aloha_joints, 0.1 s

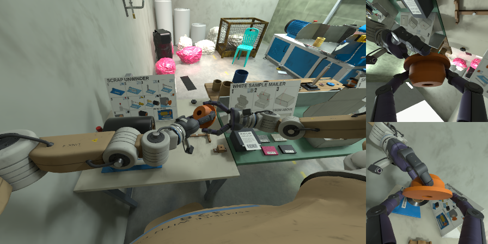R joints 47 81 -88 114 22 36 131, 378 -237 284, 44 90 3, 82 -42 40, 96, tips 0 -56 146, 0 56 146. L joints 78 -2 -99 102 -2 -48 33, 378 -218 297, 50 -82 -28, 61 56 -56, 66, tips 0 42 146, 0 -40 146. Torso joints 554. Base. Head -21 47. Camera 92 -32 623, 63 -24 -74, -36 -93 0
[1.368, -0.039, -1.736, 1.781, -0.042, -0.830, 0.570, 0.52, 0.000, 0.042, 0.146, 0.000, -0.040, 0.146, 0.818, 1.417, -1.538, 1.992, 0.392, 0.621, 2.284, 0.76, 0.000, -0.056, 0.146, 0.000, 0.056, 0.146, 0.554, 0.000, 0.000, 0.000, -0.365, 0.824]

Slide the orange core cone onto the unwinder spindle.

[1.369, -0.040, -1.736, 1.782, -0.042, -0.831, 0.570, 0.41, 0.000, 0.013, 0.139, 0.000, 0.003, 0.132, 0.817, 1.418, -1.538, 1.992, 0.393, 0.622, 2.284, 0.60, 0.000, -0.024, 0.144, 0.000, 0.008, 0.139, 0.554, 0.000, 0.000, 0.000, -0.363, 0.824]
